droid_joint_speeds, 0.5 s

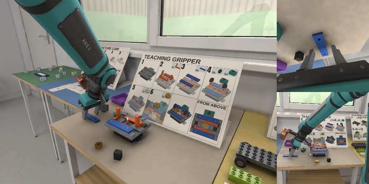R joints -7 2 126 36 40 -79, 638 150 22, 23 40 -88, -86 50 0, 50. Camera 78 -177 351, 92 19 -35, 20 -98 -1

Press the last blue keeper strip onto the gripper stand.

[0.00, 0.00, 0.00, 0.00, 0.00, 0.00, 0.55]
